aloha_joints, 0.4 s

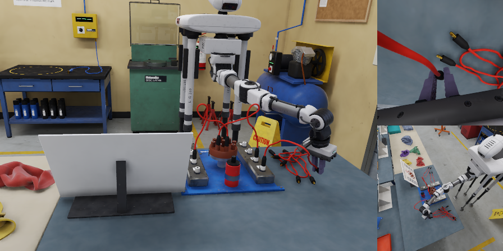R joints -2 85 -84 29 96 -89 90, 896 246 69, -13 21 -97, -87 -50 0, 16. Torso joints 671. Base. Camera 1870 -416 605, -93 14 -33, 14 99 4
[-0.030, 1.476, -1.461, 0.505, 1.681, -1.545, 1.571, 0.14, 0.671, 0.000, 0.000, 0.000]

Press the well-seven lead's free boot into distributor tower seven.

[-0.030, 1.479, -1.457, 0.507, 1.681, -1.551, 1.573, 0.00, 0.671, 0.000, 0.000, 0.000]
